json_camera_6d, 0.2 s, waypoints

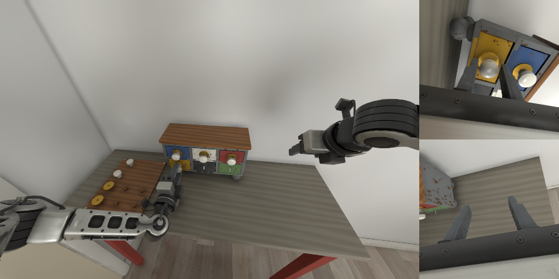R 282 39 420, 7 30 95, 99 7 -9, 62. L -128 122 569, 11 -62 78, -8 -79 -61, 36. Base. Camera 526, 0 -79 -62
{"right": {"position": [0.282, 0.039, 0.420], "rotation": [0.092, -0.951, 0.295, 0.994, 0.068, -0.091], "gripper": 0.062}, "left": {"position": [-0.128, 0.122, 0.569], "rotation": [-0.990, -0.004, 0.143, -0.085, -0.788, -0.610], "gripper": 0.036}, "base": [0.000, 0.000, 0.000]}

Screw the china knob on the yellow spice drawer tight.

{"right": {"position": [0.282, 0.039, 0.420], "rotation": [0.092, -0.951, 0.296, 0.994, 0.068, -0.091], "gripper": 0.062}, "left": {"position": [-0.128, 0.122, 0.569], "rotation": [-0.927, 0.216, 0.305, -0.356, -0.759, -0.545], "gripper": 0.023}, "base": [0.000, 0.000, 0.000]}
